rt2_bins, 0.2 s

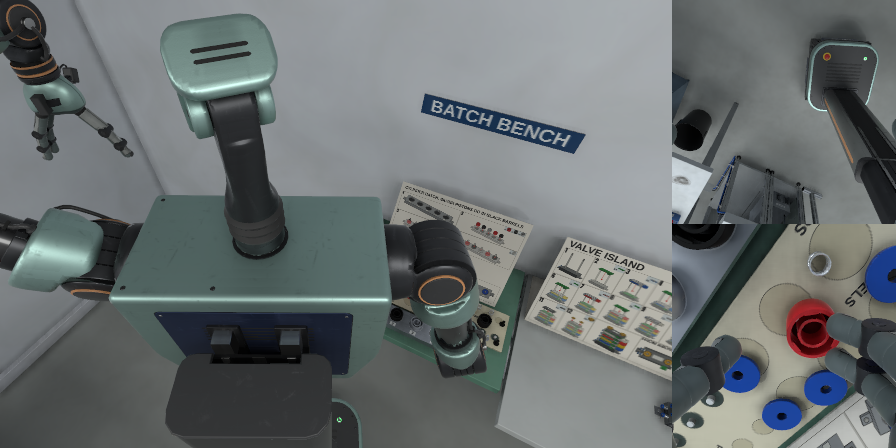R 378 -354 866, 0 0 -100, 97 25 0, 50, tips 0 -34 145, 12 33 146, -12 33 146. L 340 392 1446, 0 0 -100, 0 -100 0, 126, tips 0 75 145, 12 -74 147, -12 -74 147. Base. Camera -235 -92 1882, 66 0 -75, 0 -100 1

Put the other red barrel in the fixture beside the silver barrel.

0 139 127 125 127 128 135 154 128 128 128 128 128 128 128 128 128 128 128 128 128 128 128 0 128 128 128 128 128 128 128 128 128 128 128 128
